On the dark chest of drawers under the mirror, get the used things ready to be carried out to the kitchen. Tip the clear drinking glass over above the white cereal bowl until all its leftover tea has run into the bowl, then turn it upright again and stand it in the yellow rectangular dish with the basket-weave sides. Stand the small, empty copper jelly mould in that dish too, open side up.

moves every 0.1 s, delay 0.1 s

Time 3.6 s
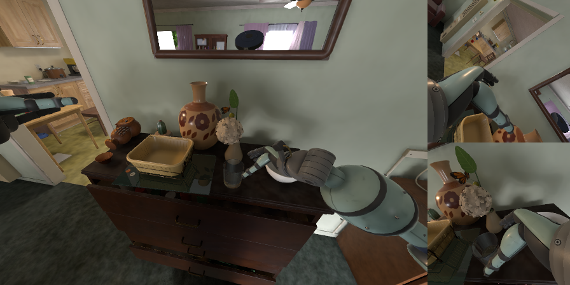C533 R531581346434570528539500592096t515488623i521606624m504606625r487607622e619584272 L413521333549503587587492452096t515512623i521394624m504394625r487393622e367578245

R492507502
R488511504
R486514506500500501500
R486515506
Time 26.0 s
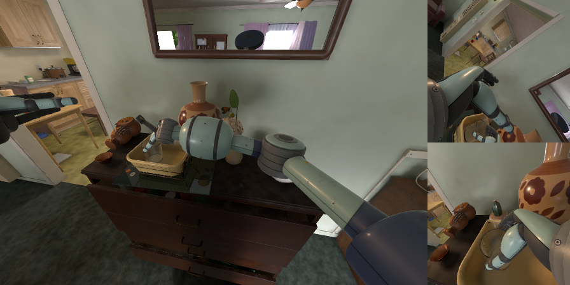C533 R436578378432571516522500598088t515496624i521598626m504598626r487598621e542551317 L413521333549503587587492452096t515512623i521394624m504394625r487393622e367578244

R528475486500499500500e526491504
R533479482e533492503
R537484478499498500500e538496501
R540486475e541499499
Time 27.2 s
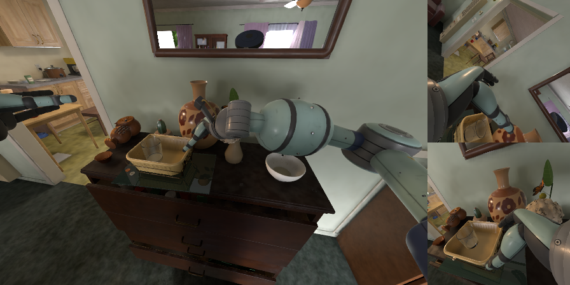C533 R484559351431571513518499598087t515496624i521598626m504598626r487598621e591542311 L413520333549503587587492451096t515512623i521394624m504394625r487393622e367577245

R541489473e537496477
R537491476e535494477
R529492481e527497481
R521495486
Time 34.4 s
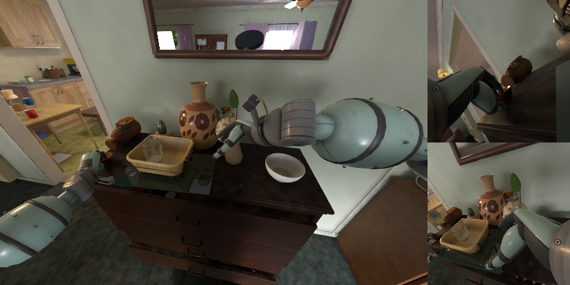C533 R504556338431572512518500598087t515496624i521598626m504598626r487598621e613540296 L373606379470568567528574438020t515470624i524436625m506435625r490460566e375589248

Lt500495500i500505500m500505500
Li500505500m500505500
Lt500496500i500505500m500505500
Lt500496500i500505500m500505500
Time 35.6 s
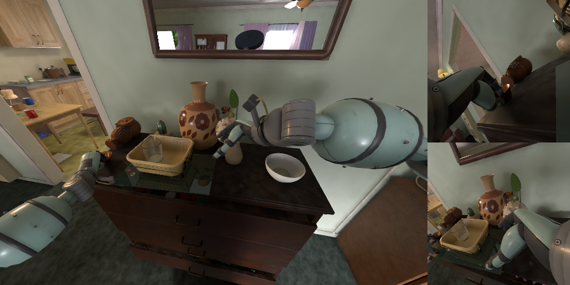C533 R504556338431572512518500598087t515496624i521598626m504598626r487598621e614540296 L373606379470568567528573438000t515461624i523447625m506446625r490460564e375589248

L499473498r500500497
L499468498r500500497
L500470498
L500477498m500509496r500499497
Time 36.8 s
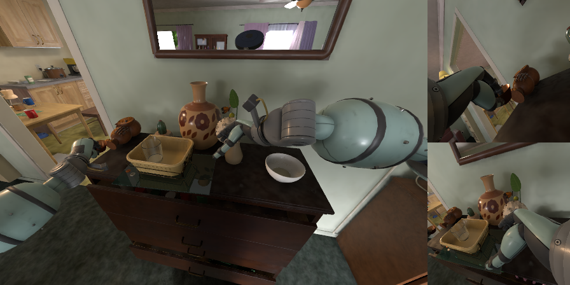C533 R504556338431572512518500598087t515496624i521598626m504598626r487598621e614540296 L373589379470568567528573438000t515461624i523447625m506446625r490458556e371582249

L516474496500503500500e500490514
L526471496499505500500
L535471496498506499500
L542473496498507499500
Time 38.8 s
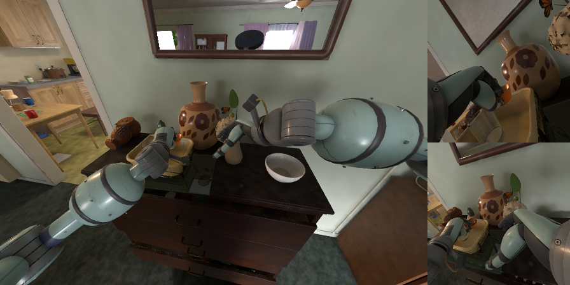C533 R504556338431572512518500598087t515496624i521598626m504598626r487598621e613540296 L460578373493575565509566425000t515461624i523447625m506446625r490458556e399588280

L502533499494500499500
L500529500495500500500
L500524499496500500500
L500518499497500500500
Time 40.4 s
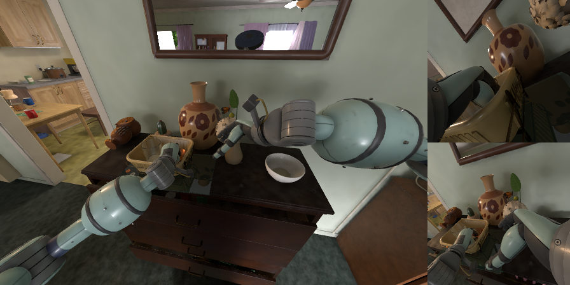C533 R504556338431572512518500598087t515496624i521598626m504598626r487598621e613540296 L461596373494582557509558419000t515461624i523447625m506446625r490458556e401594277

L500501498
L500503498
L500505498
L500505499
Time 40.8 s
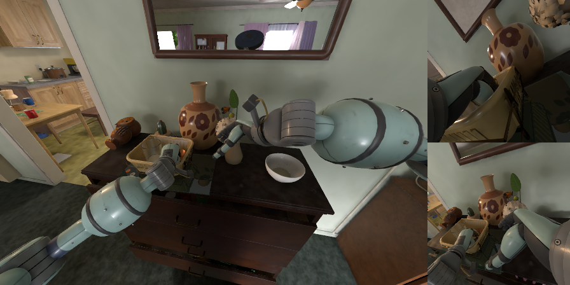C533 R504556338431572512518500598087t515496624i521598626m504598626r487598621e613540296 L461597373494582557509558419000t515461624i523447625m506446625r490458556e401594276

L500505499
L501505499
L501505498
L500499498
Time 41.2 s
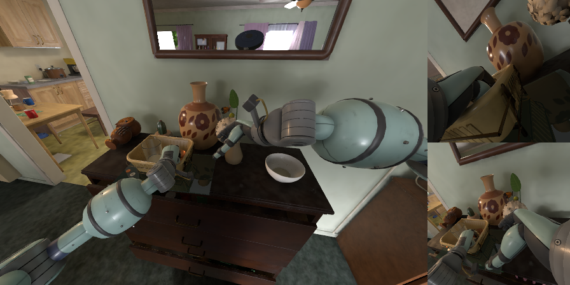C533 R504556338431572512518500598087t515496624i521598626m504598626r487598621e613540296 L461599373494581558509558419000t515461623i523447625m506446625r490458556e401595276

R500500499 L500498499
hold
hold
hold
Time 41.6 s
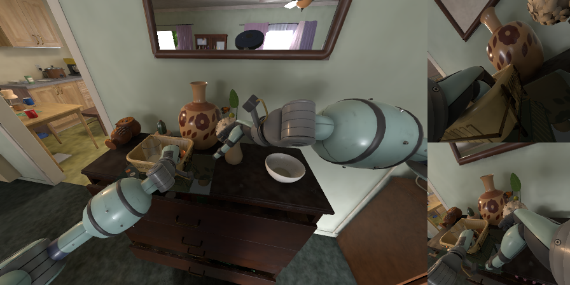C533 R504556338431572512518500598087t515496624i521598626m504598626r487598621e614540296 L461598373494582557509558419000t515461623i523447625m506446625r490458556e401595275

hold
Lt501490497i499505498m500505497
Lt500499500i500501500m500501500
Lt500501500i500499500m500499500
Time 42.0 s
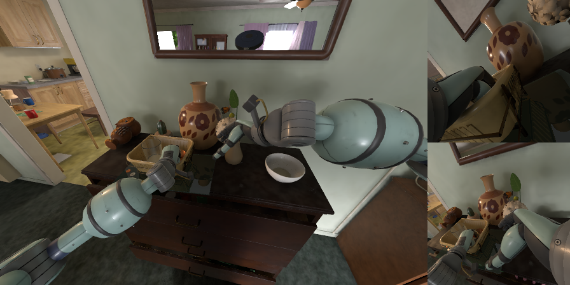C533 R504556338431572512518500598087t515496624i521598626m504598626r487598621e614540296 L461598373494582557509558419000t515462624i523447625m506446625r490458556e401595276

hold
Li500499500m500499500
Lt500500499i500499500m500499500
Lt500504500i500495500m500495500
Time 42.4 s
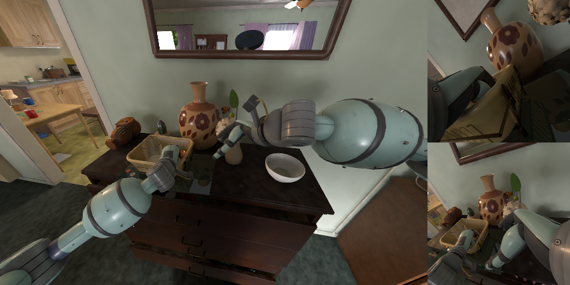C533 R505556338431572512518500598087t515496624i521598626m504598626r487598621e614540296 L461598373494582557509558419003t515463624i524446625m506444625r490458556e401595276

Lt500507500i500491500m500492500r500501504
Li500493500m500494500r500502506
Lt500502500m500498500r500502506
L501497497r500501506
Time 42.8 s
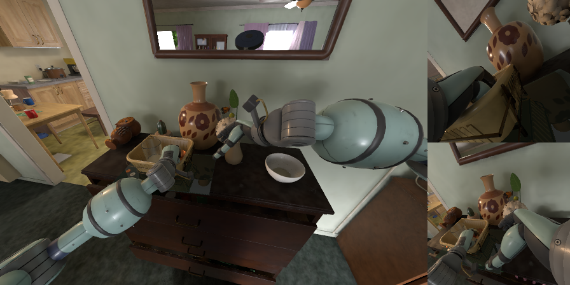C533 R505556338431572512518500598087t515496624i521598626m504598626r487598621e614540296 L461598373494582557509558419017t515469624i524438625m506437625r490459560e401595276

L501492496
L501485494t500500501r500500503
L501478492
L499472490501500500500
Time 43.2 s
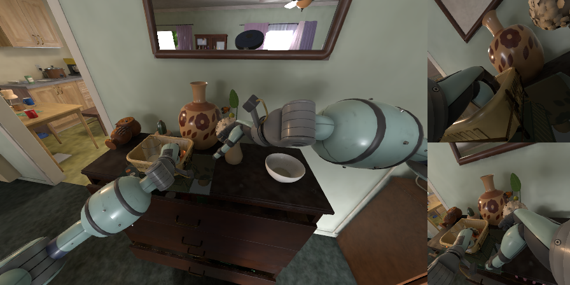C533 R504556338431572512518500598087t515496624i521598626m504598626r487598621e614540296 L461595372494582557509558419016t515469624i524437625m506438625r490460566e401594276

L496467490502500500500
L491464491505500501500t500503500i500497500m500497500e492487506
L485463493508500501500t500506500i500494500m500493500e487486502
L478464496510500501500t500502500i500498500m500497500e483487497
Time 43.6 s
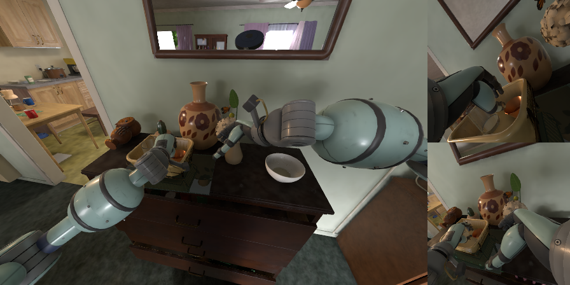C533 R504556338431572512518500598087t515496624i521598626m504598626r487598621e613540296 L459581369493579561509562422020t515470625i524436625m506436625r490460566e399590278

L473463499510500501500t500504500i500497500m500496500e481487495
L471464500509500502500t500506500i500495500m500495500e482486495
L473467501507500501500t500509500i500491500m500491500e484485496
L478472501t501508500i500492500m500492500
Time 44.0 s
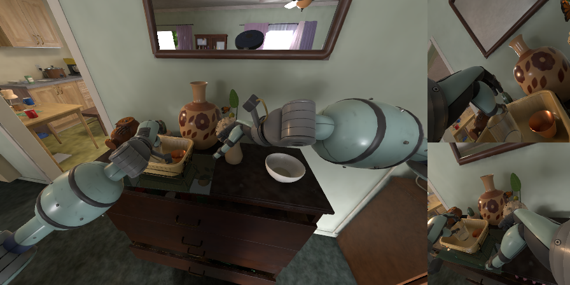C533 R505556338431572512518500598087t515496624i521598626m504598626r487598621e614540296 L447566369492570571508572431032t514477625i524430625m506429625r490460566e390585275

L483478500502500500500
L490486499
L495493499t500501500
L499498499
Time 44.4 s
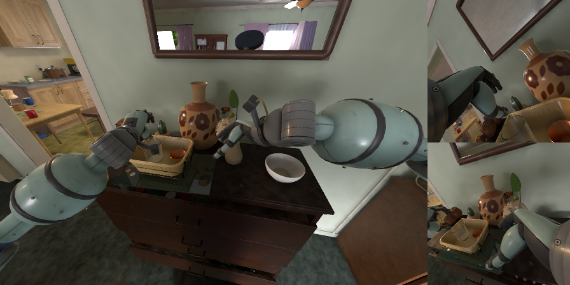C533 R504556338431572512518500598087t515496624i521598626m504598626r487598621e614540296 L441558370492568573508573433045t515483625i524423625m506423625r490460566e385580274

hold
hold
hold
hold
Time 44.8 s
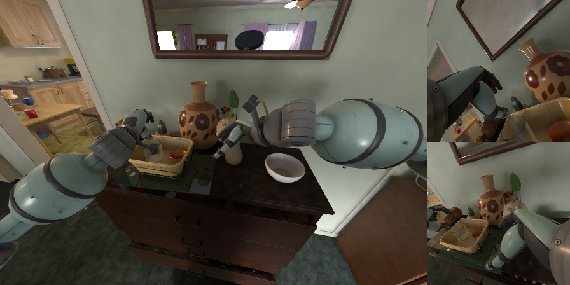C533 R505556338431572512518500598087t515496624i521598626m504598626r487598621e614540296 L441558370492568573508573433045t515483625i524423625m506423625r490460566e385580274

hold
hold
hold
hold
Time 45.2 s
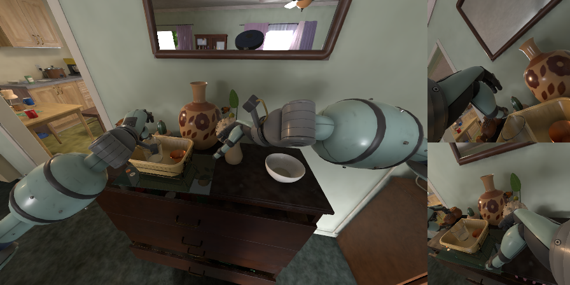C533 R504556338431572512518500598087t515496624i521598626m504598626r487598621e614540296 L441559370492568573508573433045t515483625i524423625m506423625r490460566e385580274

hold
hold
hold
hold
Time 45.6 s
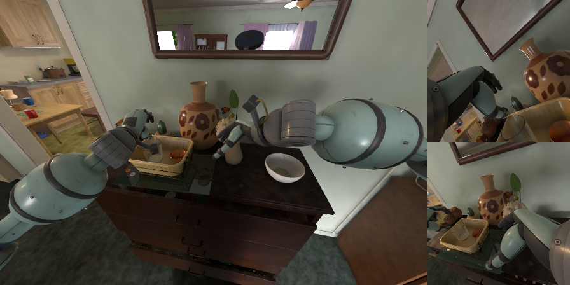C533 R504556338431572512518500598087t515496624i521598626m504598626r487598621e614540296 L441559370492568573508573433045t515483625i524423625m506423625r490460566e385580274

hold
hold
hold
hold
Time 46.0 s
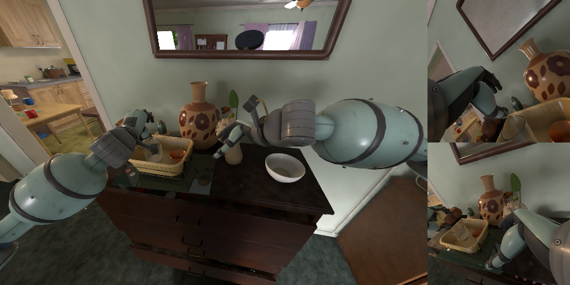C533 R504556338431572512518500598087t515496624i521598626m504598626r487598621e614540296 L441559370492568573508573433045t515483625i524423625m506423625r490460566e385580274

done
